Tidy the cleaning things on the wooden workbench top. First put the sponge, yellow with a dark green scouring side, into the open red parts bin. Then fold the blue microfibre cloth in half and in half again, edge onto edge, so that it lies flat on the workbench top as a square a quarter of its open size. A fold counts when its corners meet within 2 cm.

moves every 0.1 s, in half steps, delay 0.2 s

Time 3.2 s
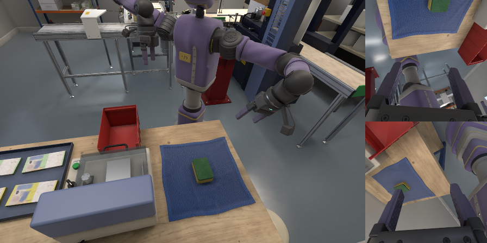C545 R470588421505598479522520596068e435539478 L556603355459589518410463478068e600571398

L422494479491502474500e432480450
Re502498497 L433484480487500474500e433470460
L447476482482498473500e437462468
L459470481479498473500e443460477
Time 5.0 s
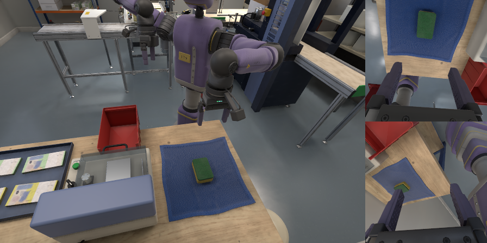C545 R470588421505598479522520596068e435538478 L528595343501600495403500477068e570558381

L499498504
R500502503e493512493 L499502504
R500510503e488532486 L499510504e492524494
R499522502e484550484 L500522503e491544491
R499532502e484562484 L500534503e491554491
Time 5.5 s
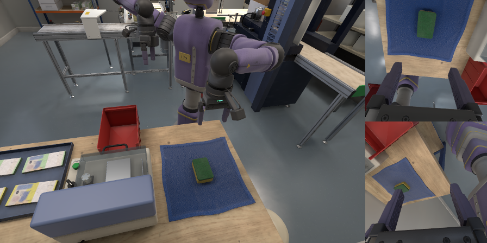C545 R470588422505598479522520596068e435539477 L528595344501600495403500477068e570558381

R500542503e484568484 L500542503e491560491
R500550503e485570482 L499550504e493564493
R499552504e487568484 L499550504e493562493
R501542506e491558489 L500540503e492552494
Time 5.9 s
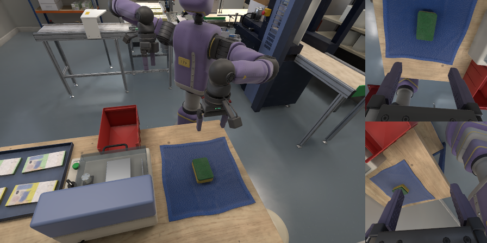C545 R470595421505598479522520596068e431552474 L528603343501600496403500477068e570569380

R500538503e494554488 L499536504e492548494
R500538503e494554488 L501538506e492550494
R500536503e494552488 L500538503e492548494
R500538503e494552488 L500538503e492546494
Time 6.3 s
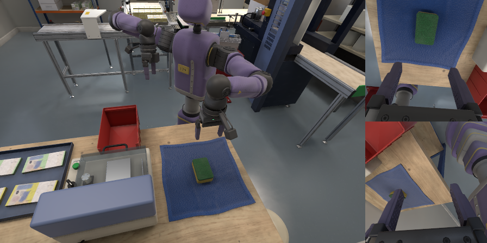C545 R470606421505598478522520596068e429565472 L527613343501600495403500477068e570582379

R500538503e495550489 L500536503e492546494
R500538503e495552489 L499538504e492548494
R500540503e494554488 L499540504e490550493
R500538503e494552488 L502536504e492546494
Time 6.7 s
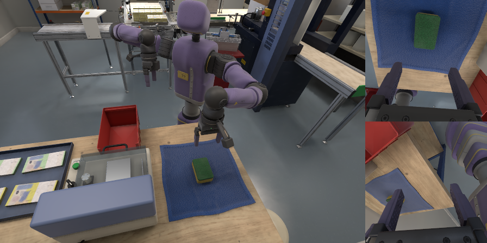C545 R470614421505598479522520596068e428576470 L528622343501600495403500477068e570592378

R500532503e495548489 L500532503e492542494
R500534503e495550489 L499536504e490546493
R500538503e495554487 L499538504e490550493
R500538503e495554487 L500536503e490548493
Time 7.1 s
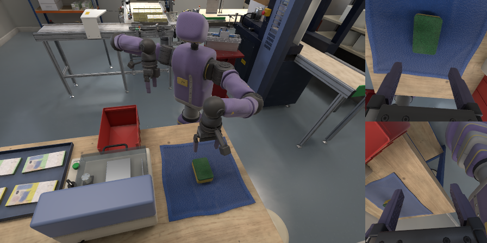C545 R470623421505598479522520596068e427587468 L528630343501600495403500477068e570602377

R500536503e495554487 L500536503e490548493
R501536506e496556485 L502536504e492544494
R502530504e496552485 L501528506e493536495
R500518503e497544483 L501516506e492526494
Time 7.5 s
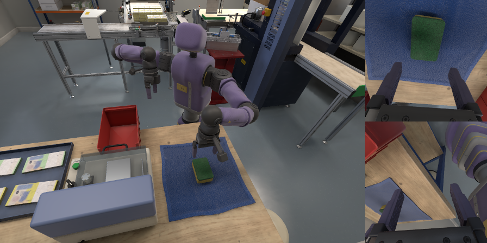C545 R470631421505598479521520596068e425599466 L527639343501600495403500477068e569613376

R500506503e496530488
Re500516490
hold
hold
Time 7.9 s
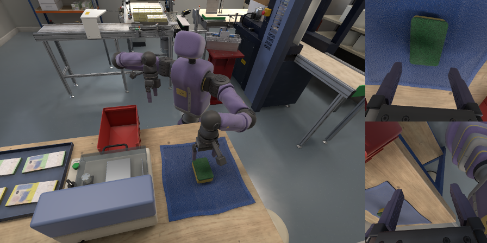C545 R470636421505598479521520596068e425607463 L528643344501600495403500477068e569619376

hold
L500518503e500500500
L500536503e506502502
L500552503498500499500e512504504
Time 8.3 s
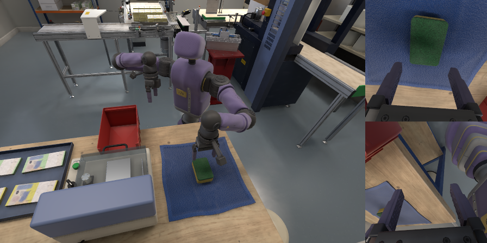C545 R470636421505598479521520596068e425608462 L528643344501600495403500477068e569620376

L500562503e512508504
L502560501
L502552501
L500538503
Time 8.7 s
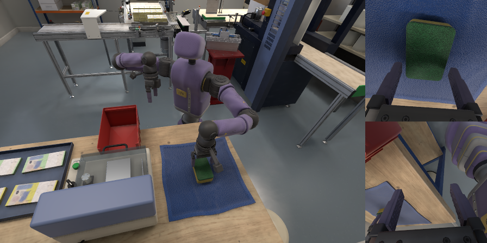C545 R470636421505598479521520596068e425608462 L528656343502600495403500477068e572621377

L500522503
L500508503
L499502504
hold
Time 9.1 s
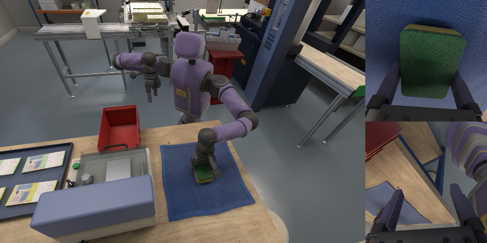C545 R470636421505598479521520596068e425608462 L528663343502600495403500477068e573624377

L500498503
L500498503500500500482
hold
hold
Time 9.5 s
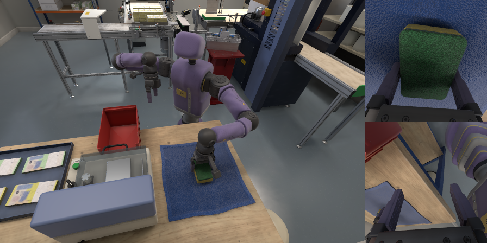C545 R470636421505598479521520596068e425608462 L528663343501600495403500477068e574624377

L500498503500500500496
hold
hold
L493476507499500502500
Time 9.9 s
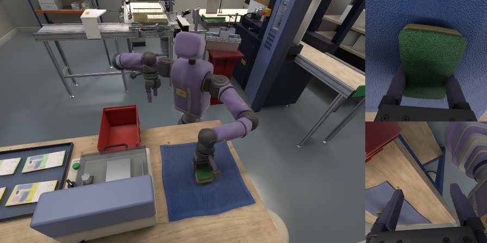C545 R470636421505598479521520596068e425608462 L528663343501600495403500477051e574624377

L486454510500500503500
L490464508
hold
hold
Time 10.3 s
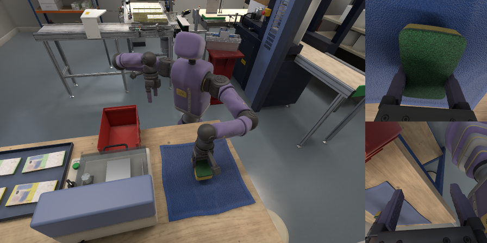C545 R470636421505598479521520596068e425608462 L526657344500600495403499478050e573622377

L494478505
L487454508499500502500
L479430512499502504500e480468493
L472412515498502506500e473450493
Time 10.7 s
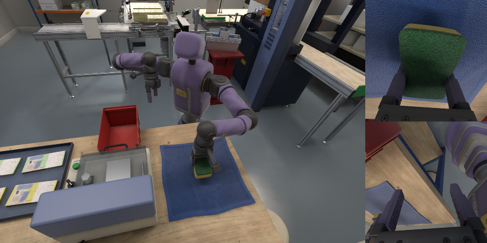C545 R470636421505598479521520596068e425608462 L525654345500600495403499477050e571621376

Re500500500 L469404517498500506500e468438497
L465408519498500506500e464430502
L451420524e457436506
L435432530498502506500e448440508
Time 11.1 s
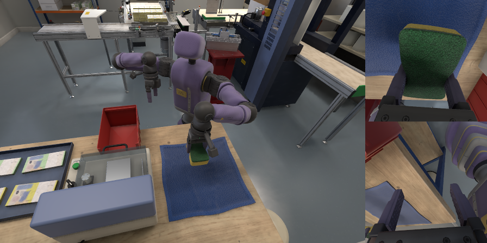C545 R470636422505598479521520596068e425608462 L519635347496600494403494478050e567611376

L422454535497502508500e443450509
L412476539498502510500e438468505
L408492541499502509500
L407502542499500509500
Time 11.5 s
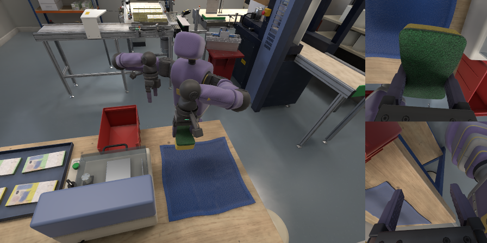C545 R470636422505598479521520596068e425608462 L504622354491599493403490479050e557598378

L407508542499500509500
L407508542499502509500
L407508542499502509500
L409508543499502509500
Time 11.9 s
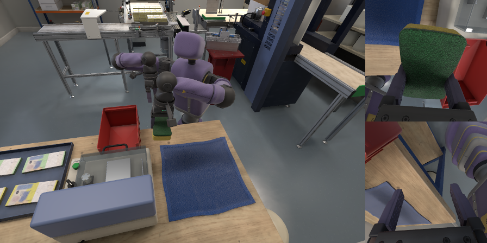C545 R470636422505598479521520596068e425608462 L483622362486599492403484480050e543595379

L409508543499502509500
L408508541499502509500
L408508541499502509500
L411514540500502510500
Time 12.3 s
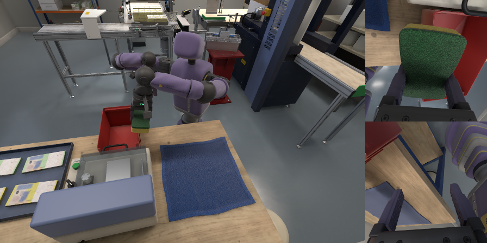C545 R469636422505598479521520596068e425608462 L462624372480598491404479481050e526595384

L426538536505498511500
L443564529510494510500
L461582521515490510500
L473590518518490510500
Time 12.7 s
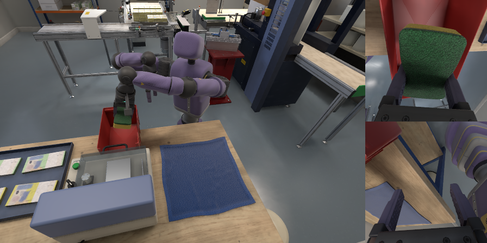C545 R469636422505598479522520596068e425608462 L443630380475596493406474480050e510598395

L480584515516492509500
L482572515514492508500
L486556512511494508500
L492542511508496506500
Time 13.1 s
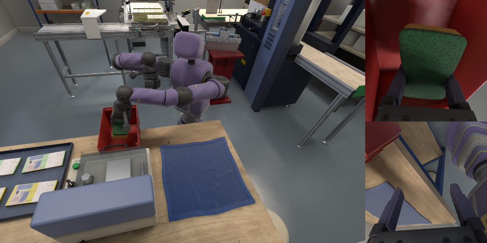C545 R469636422505598479521520596068e425608462 L436648383469595502409471470050e506609395

L497528508507496505500
L501516506
L505508503
hold
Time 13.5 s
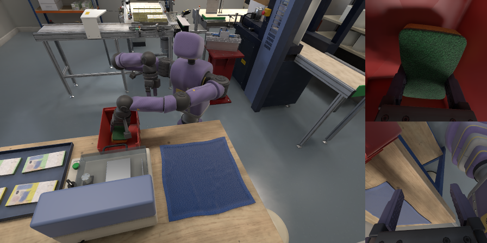C545 R469636422505598479521520596068e425608462 L433656385466594507411470465050e505616395

hold
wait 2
L506498502500500500518
hold
hold
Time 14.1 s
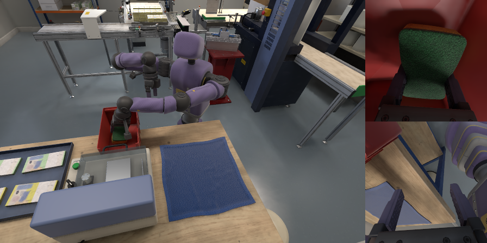C545 R469636422505598479521520596068e425608462 L433657385465594507411470465050e505617395

hold
L508494503
R503498500498506499500 L516476499497502498500e502482501
R504498498500512497500 L525454496492504497500
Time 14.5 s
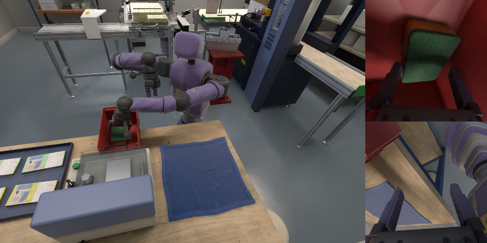C545 R469636422505598479521520596068e425608462 L433657385466594507411470465068e504617395

R505498496498518496500 L534430490487508494500
R507498493496522495500 L539410486484510491500
R509498494496524492500 L542402485480510491500
R513498492496524492500 L544402482480510491500
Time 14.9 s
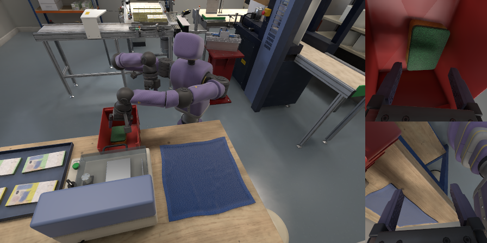C545 R470636421505597477532521592068e425608462 L437645382469595502409471471068e507610394

R519500487496528492500 L556416476484508489500
R527504479497532490500 L572434467486504488500
R534506472495532489500 L588456454488500489500e551470465
R540506467495530489500 L597474446491498489500e565478460
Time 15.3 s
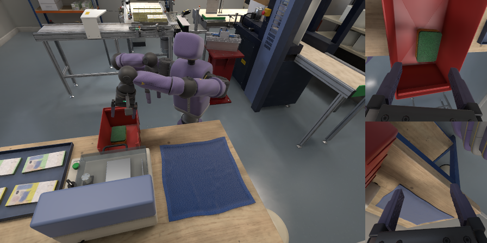C545 R472636418506596473552520583068e426607460 L447625377476597490405475481068e510598395

R544506465497526490500 L599490445494498488500
R544506465497524490500 L599504442494498488500
R545506463496522492500 L596514440492498490500
R546508462496520492500 L594520439494498491500
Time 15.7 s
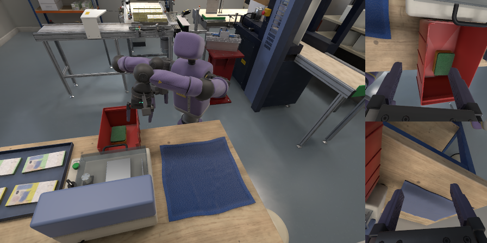C545 R481638410507595469570517569068e429606451 L467620365484597483404481482068e525593386

R547510460497520490500 L592524438494498491500
R547510460497520490500 L590528438494498491500e557516481
R546510459496520492500 L585532438494498491500
R547510457496518492500 L584532436494498491500
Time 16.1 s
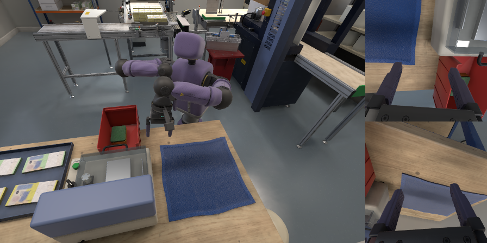C545 R491640401507594466581514556068e436605440 L487625351490597479403486482068e541596379

R550512457497516490500 L581534437494498491500
R550514457499518492500 L578538437494498491500
R550514457497518493500 L576540436496498492500
R550514457496518492500 L576540436496498492500
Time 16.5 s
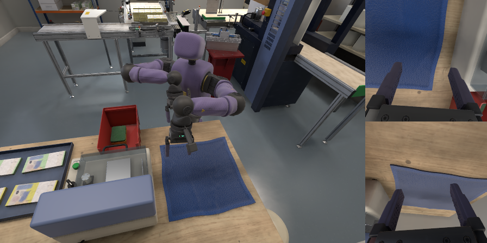C545 R501643391508593463589510544068e445605431 L505633336496597475402491481068e553601376

R549516458497516490500 L575542435494498491500e511518498
R549516458497516490500 L575542435493500493500
R547514460497516490500 L572542438493500493500
R542514464496514492500 L565540445493498493500
